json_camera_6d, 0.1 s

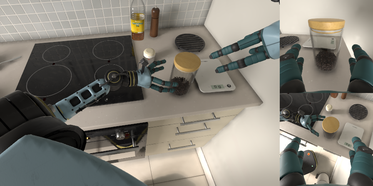R 242 -101 380, -33 5 94, 84 -43 32, 112, tips 19 -66 131, 19 66 131, -19 66 131, -19 -66 131. L 113 -72 623, 96 -11 26, 24 78 -58, 112, tips 18 66 131, 19 -66 131, -19 -66 131, -19 66 131. Camera 1470, 0 -59 -80
{"right": {"position": [0.242, -0.101, 0.380], "rotation": [-0.422, -0.901, -0.100, 0.842, -0.431, 0.324], "gripper": 0.112, "thumb": [0.019, -0.066, 0.131], "index": [0.019, 0.066, 0.131], "middle": [-0.019, 0.066, 0.131], "ring": [-0.019, -0.066, 0.131]}, "left": {"position": [0.113, -0.072, 0.623], "rotation": [0.137, -0.620, -0.773, 0.242, 0.778, -0.581], "gripper": 0.112, "thumb": [0.018, 0.066, 0.131], "index": [0.019, -0.066, 0.131], "middle": [-0.019, -0.066, 0.131], "ring": [-0.019, 0.066, 0.131]}}

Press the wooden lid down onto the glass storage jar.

{"right": {"position": [0.242, -0.101, 0.380], "rotation": [-0.422, -0.901, -0.099, 0.843, -0.430, 0.323], "gripper": 0.112, "thumb": [0.019, -0.066, 0.131], "index": [0.019, 0.066, 0.131], "middle": [-0.019, 0.066, 0.131], "ring": [-0.019, -0.066, 0.132]}, "left": {"position": [0.076, -0.074, 0.604], "rotation": [0.180, -0.623, -0.761, 0.242, 0.778, -0.580], "gripper": 0.112, "thumb": [0.018, 0.066, 0.131], "index": [0.019, -0.067, 0.131], "middle": [-0.019, -0.066, 0.131], "ring": [-0.019, 0.066, 0.131]}}
